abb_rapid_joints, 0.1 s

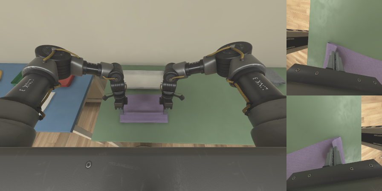R joints 84 15 -120 92 -64 16 77, 401 -145 54, -41 0 -91, -91 0 41, 2. L joints 82 15 -117 92 -67 14 77, 400 142 54, -40 0 -91, 91 1 -40, 2. Torso joints 817. Base. Head 0 57. Camera 120 0 699, 54 0 -84, 0 -100 0
T_ROB_R: MoveAbsJ [83.6,14.8,-120.2,92.5,-63.6,15.9,76.6], vmax, fine, tool0;
T_ROB_R: g_MoveTo 2.2;
T_ROB_L: MoveAbsJ [81.7,15.3,-116.6,92.1,-66.8,14.3,76.7], vmax, fine, tool0;
T_ROB_L: g_MoveTo 2.1;
Set_torso [817.3];
Set_base [0.0,0.0,0.0];
Set_head [0.0,57.3];

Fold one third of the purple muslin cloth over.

T_ROB_R: MoveAbsJ [82.1,12.4,-121.7,84.5,-63.9,20.1,71.6], vmax, fine, tool0;
T_ROB_R: g_MoveTo 4.0;
T_ROB_L: MoveAbsJ [80.4,12.7,-118.3,83.4,-67.2,19.1,70.9], vmax, fine, tool0;
T_ROB_L: g_MoveTo 3.4;
Set_head [-0.2,57.3];
